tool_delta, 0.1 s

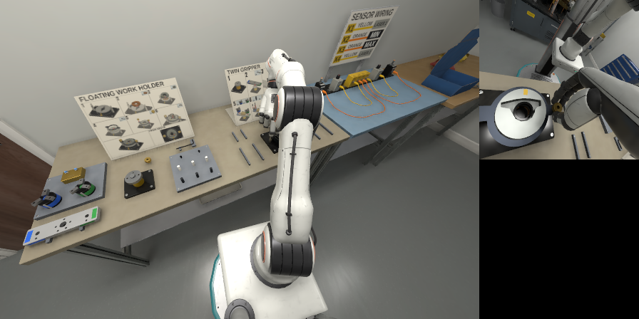R 167 536 606, 0 100 0, -12 0 -99, 16, tips 15 44 176, 34 79 177, 9 83 178, -15 61 79, -31 59 72. Base. Camera 1478, 0 78 62, 100 0 0

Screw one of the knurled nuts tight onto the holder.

R501501499500500498485t507513497i498495498m499493497r500500499l501500500 B500500500
